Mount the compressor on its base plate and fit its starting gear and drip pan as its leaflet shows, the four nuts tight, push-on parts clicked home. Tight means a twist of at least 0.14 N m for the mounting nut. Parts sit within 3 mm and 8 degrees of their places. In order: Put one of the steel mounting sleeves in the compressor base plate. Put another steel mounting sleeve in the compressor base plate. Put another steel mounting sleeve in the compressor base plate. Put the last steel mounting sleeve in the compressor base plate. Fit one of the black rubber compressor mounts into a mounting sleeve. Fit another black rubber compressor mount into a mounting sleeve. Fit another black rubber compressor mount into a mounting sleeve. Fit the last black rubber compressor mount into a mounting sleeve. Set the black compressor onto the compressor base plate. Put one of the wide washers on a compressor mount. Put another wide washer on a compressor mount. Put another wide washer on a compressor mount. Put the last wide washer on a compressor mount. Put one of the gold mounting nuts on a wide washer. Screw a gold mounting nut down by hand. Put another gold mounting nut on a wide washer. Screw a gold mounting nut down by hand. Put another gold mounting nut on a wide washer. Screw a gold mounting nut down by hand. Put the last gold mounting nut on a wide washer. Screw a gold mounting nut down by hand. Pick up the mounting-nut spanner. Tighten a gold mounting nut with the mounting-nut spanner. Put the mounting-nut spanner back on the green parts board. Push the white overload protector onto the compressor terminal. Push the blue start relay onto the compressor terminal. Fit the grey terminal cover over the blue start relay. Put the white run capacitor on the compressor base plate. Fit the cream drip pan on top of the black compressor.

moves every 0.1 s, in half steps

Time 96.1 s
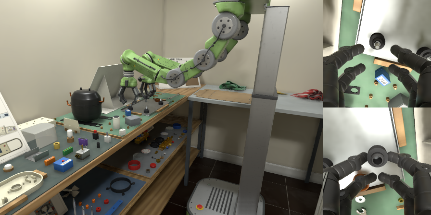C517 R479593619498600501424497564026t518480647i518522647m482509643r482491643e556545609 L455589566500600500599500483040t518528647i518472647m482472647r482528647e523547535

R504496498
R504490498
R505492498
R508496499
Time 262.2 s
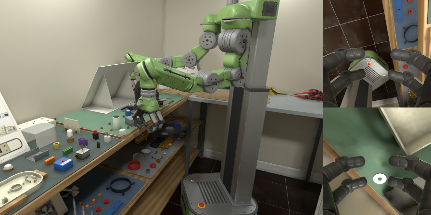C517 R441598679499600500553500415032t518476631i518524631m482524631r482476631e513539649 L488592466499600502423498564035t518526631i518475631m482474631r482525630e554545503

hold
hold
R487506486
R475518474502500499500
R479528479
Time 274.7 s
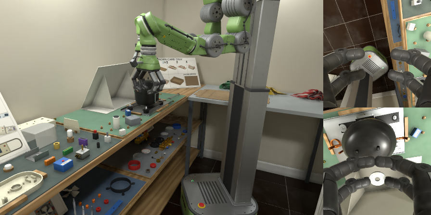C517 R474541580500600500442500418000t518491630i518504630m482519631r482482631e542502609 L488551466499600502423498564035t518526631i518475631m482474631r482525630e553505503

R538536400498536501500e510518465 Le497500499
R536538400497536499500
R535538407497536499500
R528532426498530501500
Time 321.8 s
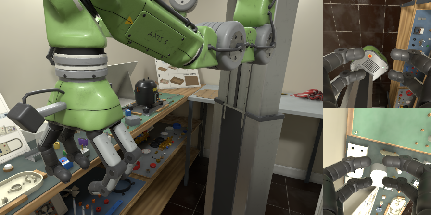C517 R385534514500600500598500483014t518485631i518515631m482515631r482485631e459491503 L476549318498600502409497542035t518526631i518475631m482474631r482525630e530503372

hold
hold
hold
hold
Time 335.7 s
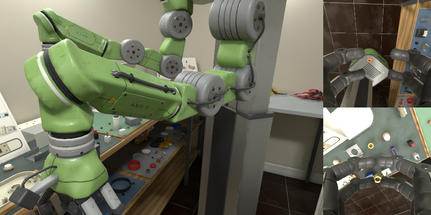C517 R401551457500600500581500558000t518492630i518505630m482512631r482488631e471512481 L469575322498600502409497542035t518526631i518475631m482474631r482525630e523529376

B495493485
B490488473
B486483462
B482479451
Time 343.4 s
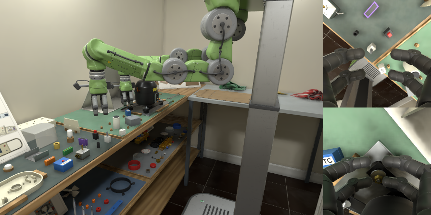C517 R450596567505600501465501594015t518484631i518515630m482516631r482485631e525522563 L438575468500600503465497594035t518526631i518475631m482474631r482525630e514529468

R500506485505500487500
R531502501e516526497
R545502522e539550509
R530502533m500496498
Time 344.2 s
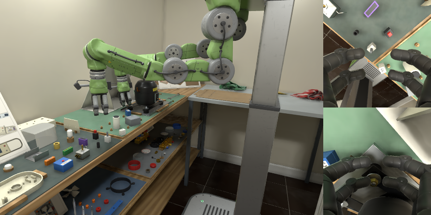C517 R448596568510599503465501594015t518484631i518516630m482516631r482483631e518517563 L438576468500600503465498594035t518526631i518475631m482474631r482525630e514529468

R512500473
R543498494501500502500
R552496518
R540500535m500497498
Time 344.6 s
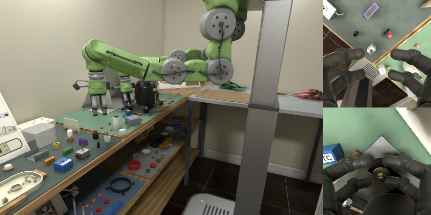C517 R454597568510599503465500593015t518484631i518516630m482518632r482485631e525524562 L438576468500600503465497594035t518526631i518475631m482474631r482525630e514529468

R501498530m500495498
R466500507m500498499
R454500486
R473496470
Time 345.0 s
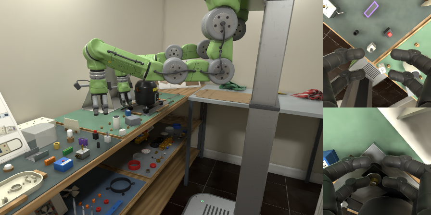C517 R448596568510599503465501594015t518484631i518516630m482515630r482483631e518518563 L438576468500600503465498594035t518526631i518475631m482474631r482525630e514529468

R505496472m500501500e509518485
R540498491
R555496515
R540500530m500498499
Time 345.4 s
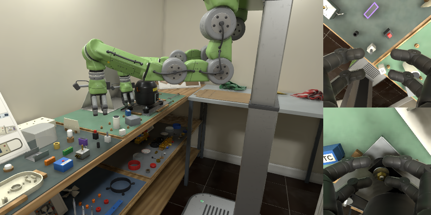C517 R454596568510599503465500593015t518484631i518516630m482518631r482485631e525525562 L438575468500600503465497594035t518526631i518475631m482474631r482525630e514529468

R505502531m500496499
R468500512
R454500490
R470494472
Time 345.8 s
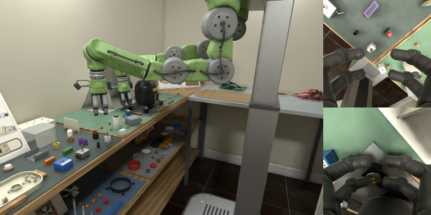C517 R448596569510599503465501594015t518484631i518516630m482515630r482483631e519519563 L438576468500600503465498594035t518526631i518475631m482474631r482525630e514529468

R501496469
R536500488
R554496513
R543500531
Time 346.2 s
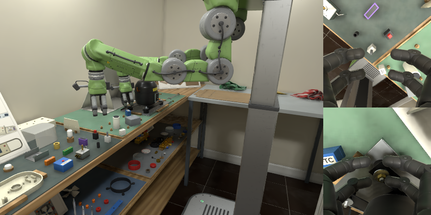C517 R454596567510599503464500593015t518484631i518516630m482518632r482485631e524524561 L438576468500600503465497594035t518526631i518475631m482474631r482525630e514529468

R513500534
R474498516
R455500492
R468498473
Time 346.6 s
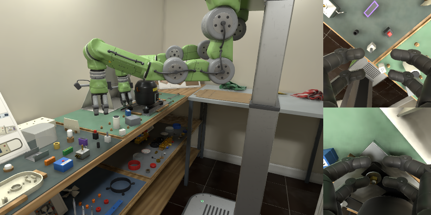C517 R449596569510599503465501594015t518484631i518516630m482516631r482482632e519519563 L438575468500600503465498594035t518526631i518475631m482474631r482525630e514529468

R497496469r500504498
R533500485
R553496511
R544498529
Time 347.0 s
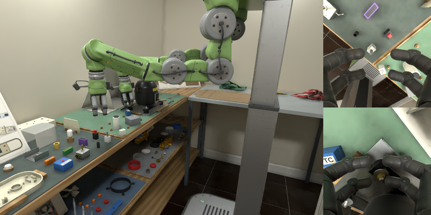C517 R454596567510599503464500593015t518484631i518516630m482518631r482485630e524524562 L438576468500600503465497594035t518526631i518475631m482474631r482525630e514529468

R515502533
R475500518
R454500495
R465496476
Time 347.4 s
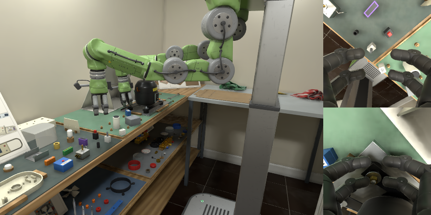C517 R449596569510599503465501594015t518484631i518516630m482516631r482482631e519519563 L438575468500600503465498594035t518526631i518475631m482474631r482525630e514529468

R492494468r500504499
R529500481
R551496506
R547498527
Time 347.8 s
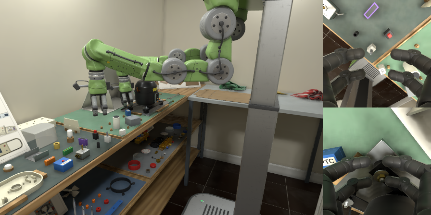C517 R453596567509599504464500593015t518484631i518516630m482519632r482485630e523523561 L438576468500600503465497594035t518526631i518475631m482474631r482525630e514529468

R522502534
R481500522
R455500498
R462498480
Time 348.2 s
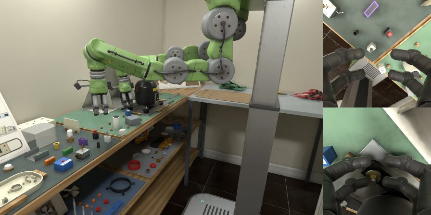C517 R449597569510599503465501594015t518484631i518516630m482516631r482482632e520520563 L439575468500600503465497594035t518526631i518475631m482474631r482525630e514529468

R484494470
R522500475
R548496500
R550496524
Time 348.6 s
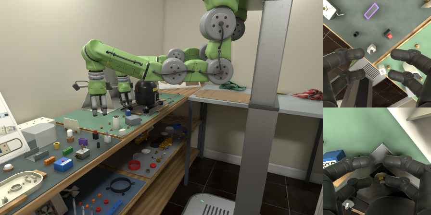C517 R452596566510599504464500593015t518484631i518516630m482520632r482485631e522522561 L438576468500600503465497594035t518526631i518475631m482474631r482525630e514529468

R534502537
R493498527m500497499
R460500503
R457500482
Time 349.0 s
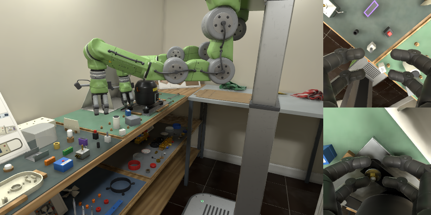C517 R450597570510599503465501594015t518484631i518516630m482515631r482481632e520520563 L439575468500600503465498594035t518526631i518475631m482474631r482525630e514529468

R478494470
R514500472
R546498495
R553496520
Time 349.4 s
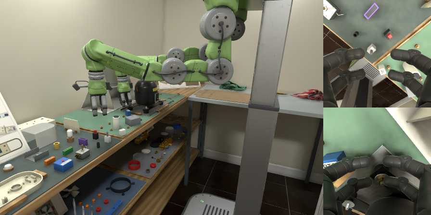C517 R451596566509600504464500593015t518484631i518516630m482520633r482485631e522521561 L438576467500600503465497594035t518526631i518475631m482474631r482525630e514529468

R541502537m500498499
R501500530m500496498
R467500508m500499499
R454500486
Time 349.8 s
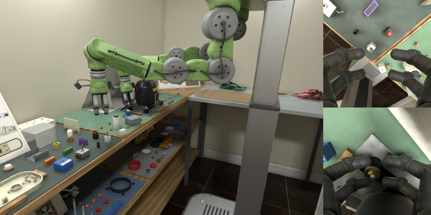C517 R451597570511599503465501594015t518484631i518516630m482515630r482481632e521521564 L439575468500600503465497594035t518526631i518475631m482474631r482525630e514529468

R469494470
R504498470
R539500489
R551496512
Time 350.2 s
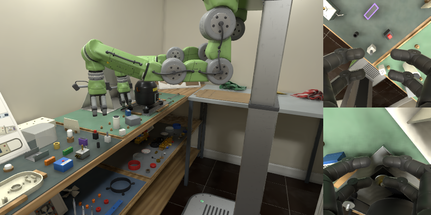C517 R450596565508600503463500593015t518484631i518516630m482518632r482485631e521521561 L437576467500600503465497594035t518526631i518475631m482474631r482525630e514529468

R531500521
R514504522
R509500516m500497499
Rm500499500
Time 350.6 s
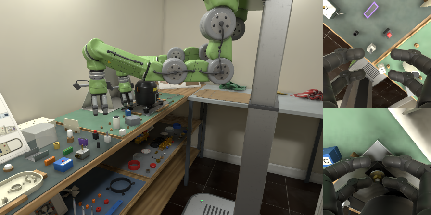C517 R452596568510599503465501594015t518484631i518516630m482515630r482485631e522521562 L439575468500600503465497594035t518526631i518475631m482474631r482525630e515529468

Rm500500501
hold
hold
hold
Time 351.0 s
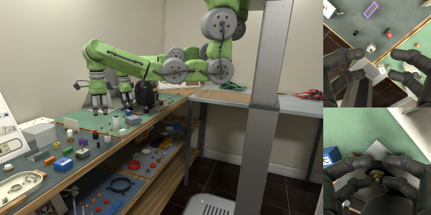C517 R451597568510599503465500594015t518484631i518516630m482515631r482485631e522521562 L438576468500600503465498594035t518526631i518475631m482474631r482525630e514529468

R504498498
R504498498
R502498499m500500499
R502498499
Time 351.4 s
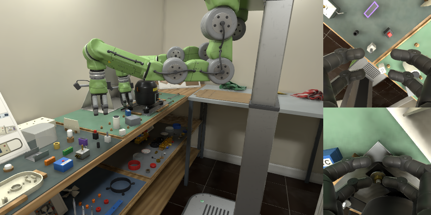C517 R451597568510599503465501594015t518484631i518516630m482515631r482485631e521520562 L438575468500600503465497594035t518526631i518475631m482474631r482525630e514529468

hold
hold
R496498491
R495498485
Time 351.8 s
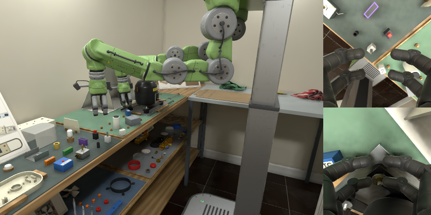C517 R449597566510599503465500594015t518484631i518516630m482516630r482485631e520520562 L438576468500600503465497594035t518526631i518475631m482474631r482525630e514529468

R518498496
R544500515
R541502532
R513502534500500500500m500499501
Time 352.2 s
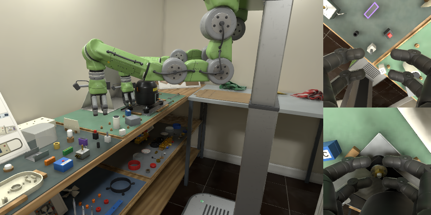C517 R454596569509599503465500594015t518484631i518516630m482515630r482485631e525524562 L438575468500600503465497594035t518526631i518475631m482474631r482525630e514529468

R477500517
R455500494
R464496473r500501500e462468489
R489496466r500504499e494504483
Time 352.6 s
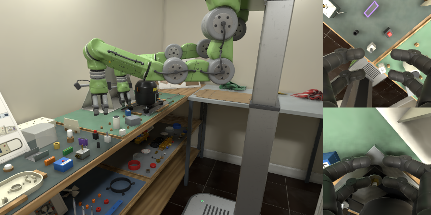C517 R448597567510599504464500593015t518484631i518516630m482516630r482483631e517517562 L438576468500600503465498594035t518526631i518475631m482474631r482525630e514529468

R527502481
R552496507
R545496528
R524502538
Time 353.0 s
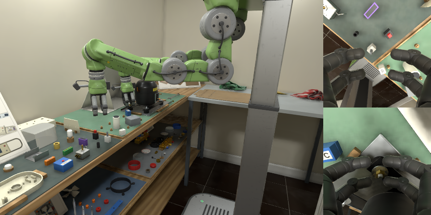C517 R454597569509600504464500593015t518484631i518516630m482517631r482484631e526526562 L438575468500600503465497594035t518526631i518475631m482474631r482525630e514529468

R481500522
R454500496
R463498475
R484494465
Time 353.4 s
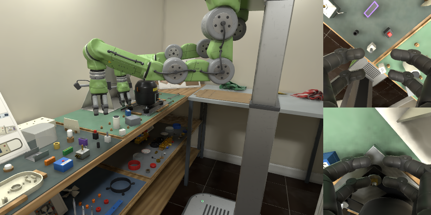C517 R448597568510599504464500593015t518484631i518516630m482516631r482483631e518518563 L438576468500600503465498594035t518526631i518475631m482474631r482525630e514529468

R525502478r500503499e528542490
R551496506r500501500
R547496527
R528504538
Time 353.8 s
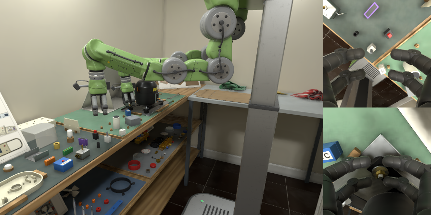C517 R454597569509600504464500593015t518484631i518516630m482517631r482485631e526527562 L438575468500600503465497594035t518526631i518475631m482474631r482525630e514528468

R484498523
R455500498
R461498476
R483494466
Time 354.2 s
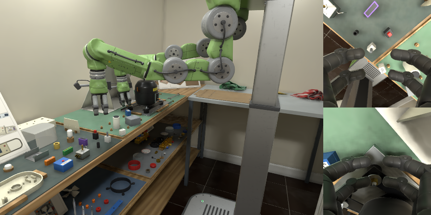C517 R448597568510599504464500593015t518484631i518516630m482516631r482483631e518518563 L438576468500600503465498594035t518526631i518475631m482474631r482525630e514528468

R522502477r500503499
R550498504r500501499
R549496526
R531502539
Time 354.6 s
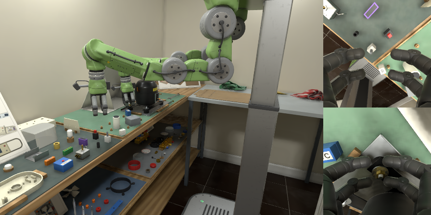C517 R455597569509600504464500593015t518484631i518516630m482517631r482485630e526527562 L438575468500600503465497594035t518526631i518475631m482474631r482525630e514528468

R487498524
R455500498
R465500485
R492494488
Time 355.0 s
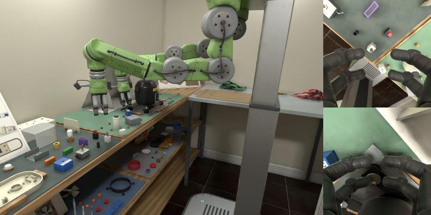C517 R449597569510599504464500593015t518484631i518516630m482516631r482483631e518519563 L438576468500600503465497594035t518526631i518475631m482474631r482525630e514528468

R523500492r500504499
hold
hold
Rr500499500
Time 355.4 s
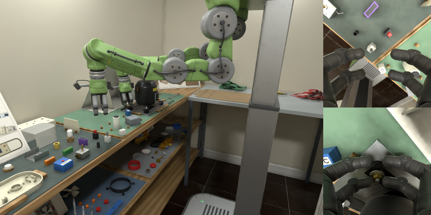C517 R451596568509599504464500593015t518484631i518516630m482516631r482485630e522523562 L439575468500600503465497594035t518526631i518475631m482474631r482525630e514528468

Rr500499500
R503500501
R503496501t500497500i500503500m500503500r500497500
R500474500t500496500i500504500m500504500r500496500
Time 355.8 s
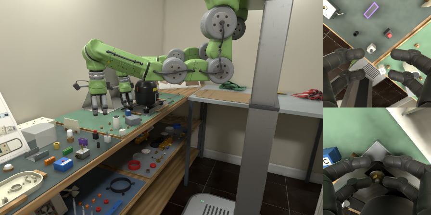C517 R451596568510599504464500593018t518483631i518517631m482517631r482483630e522523562 L438576468500600503465497594035t518526631i518475631m482474631r482525630e514528468

R497446499
R499416498
R502396499
R502386499
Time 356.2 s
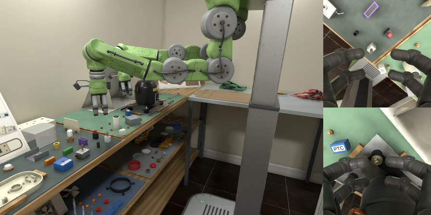C517 R450578568509600504464500593023t518480631i518519631m482520631r482480631e522517562 L438576468500600503465497594035t518526631i518475631m482474631r482525630e514528468

R505386502500504500500
R516400515501528502500
R527420532501554506500
R538446546500580511500
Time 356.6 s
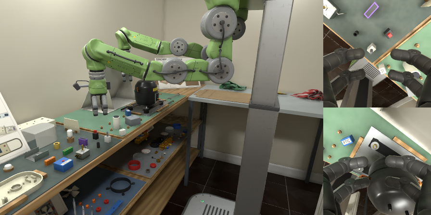C517 R453559571505600502490498600023t518480631i518519631m482520631r482480631e525509564 L438576468500600503465497594035t518526631i518475631m482474631r482525630e514528468

R545464556499596512500
R552482567498602510500e545528532 Le496502502
R558490579497602508500
R563498590497594503500
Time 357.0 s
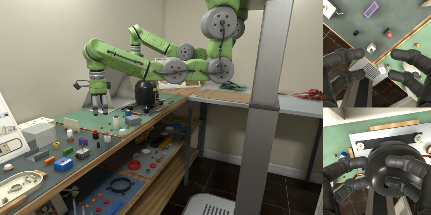C517 R463555586497600499559502581023t518480631i518519631m482520631r482480631e536516570 L438575468500600503465497594035t518526631i518475631m482474631r482525630e514529468

R565504596496584502500
R565510600498572496500
R563514601499562494500
R564516598499556494500
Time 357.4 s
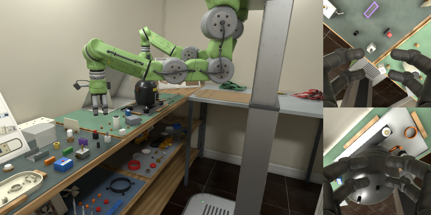C517 R476557607498600499591502542023t518480631i518519631m482520631r482480631e544520578 L438575468500600503465497594035t518526631i518475631m482474631r482525630e514529468

R567520595502554495500
R573524590502560495500
R579528578503568497500
R590534565503578497500
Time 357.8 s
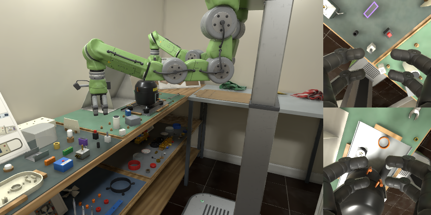C517 R492563625500600500600500497023t518480631i518519631m482520631r482480631e552525585 L438575468500600503465497594035t518526631i518475631m482474631r482525630e514529468

R596538549503586497500
R602544527502594499500
R604548508502600499500
R601554496500600500500
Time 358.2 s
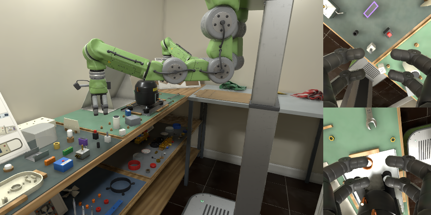C517 R513572630500600501574500433023t518480631i518519631m482520631r482480631e565536583 L438575468500600503465497594035t518526631i518475631m482474631r482525630e514529468

R595562492500594500500
R574582493500572500500
R549594496499548498500
R527584497499526498500
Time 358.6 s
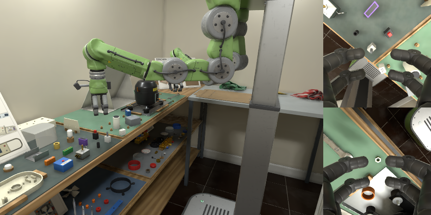C517 R527589629500600500536500407023t518480631i518519631m482520631r482480631e576551577 L438575468500600503465497594035t518526631i518475631m482474631r482525630e514529468

R511560500500510500500
R504532498
R504510498500500500500
hold
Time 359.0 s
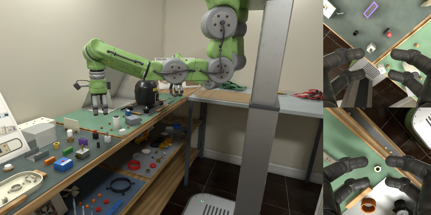C517 R527595629500600500533500406023t518480631i518519631m482520631r482480631e578557575 L438575468500600503465498594035t518526631i518475631m482474631r482525630e514529468

hold
hold
hold
R503500501
R503500503
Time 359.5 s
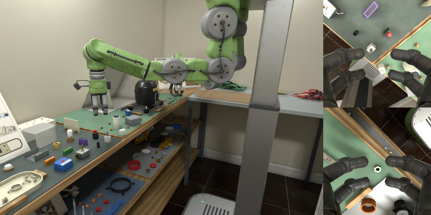C517 R527595629500600500534500406023t518480631i518519631m482520631r482480631e578557575 L438575468500600503465498594035t518526631i518475631m482474631r482525630e514529468

hold
hold
hold
R500518496
R498536495500502500500
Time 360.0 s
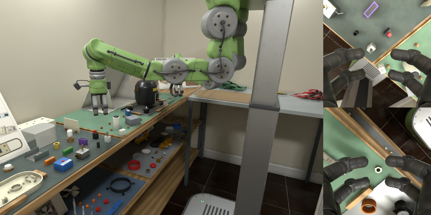C517 R527597629500600500534500406023t518480631i518519631m482520631r482480631e578558575 L438575468500600503465498594035t518526631i518475631m482474631r482525630e514529468

R498544496
R499538498
R501524497
hold
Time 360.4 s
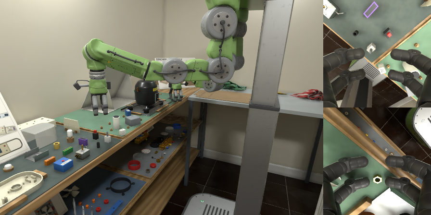C517 R527605628501600500533500406023t518480631i518519631m482520631r482480631e579561574 L438575468500600503465498594035t518526631i518475631m482474631r482525630e514529468

hold
hold
hold
Rt500505500i500497500m500497500r500503500
Rt500507500i500495500m500495500r500505500
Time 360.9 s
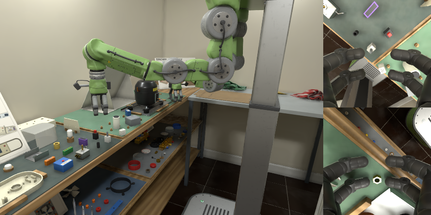C517 R527605628500600500533500406022t518481631i518519631m482519631r482481630e579561574 L438575468500600503465498594035t518526631i518475631m482474631r482525630e514529468

Rm500495500
Ri500495500m500495500r500505500
Rt500502500i500495500m500495500r500505500
Rt500502500i500495500m500495500r500505500
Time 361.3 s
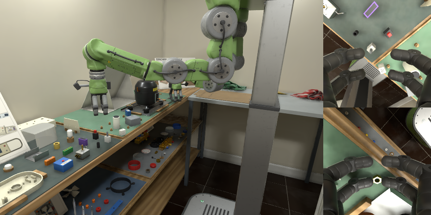C517 R527605628500600500533500406010t518487631i518513631m482513631r482487631e579561574 L438575468500600503465498594035t518526631i518475631m482474631r482525630e514529468

Rt500503500i500495500m500495500r500502500
Rt500504500i500495500m500500499r500499500
Rt500504500i500495500
Rt500504499i500495500r500500499
